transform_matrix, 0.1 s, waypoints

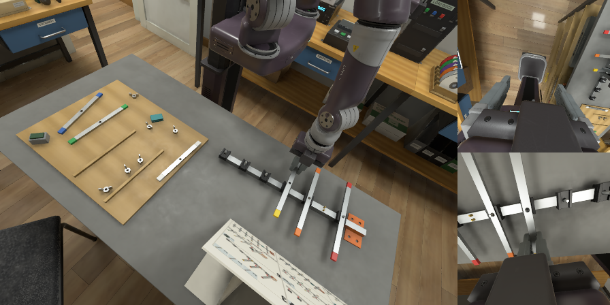R 351 -355 63, 1 0 -100, -100 -8 -1, 13. L 350 25 321, 0 0 -100, 0 -100 0, 94. Base. Camera 290 -800 593, -20 54 -81, 82 55 16
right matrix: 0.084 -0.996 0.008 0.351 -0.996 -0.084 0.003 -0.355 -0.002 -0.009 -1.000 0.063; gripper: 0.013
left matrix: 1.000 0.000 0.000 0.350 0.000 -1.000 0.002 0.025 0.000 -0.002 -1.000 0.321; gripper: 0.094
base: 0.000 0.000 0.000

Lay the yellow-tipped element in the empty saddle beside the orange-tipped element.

right matrix: 0.085 -0.996 0.008 0.351 -0.996 -0.085 0.002 -0.355 -0.001 -0.008 -1.000 0.057; gripper: 0.000
left matrix: 1.000 0.000 0.001 0.349 0.000 -1.000 0.001 0.025 0.001 -0.001 -1.000 0.322
base: 0.001 0.000 0.000
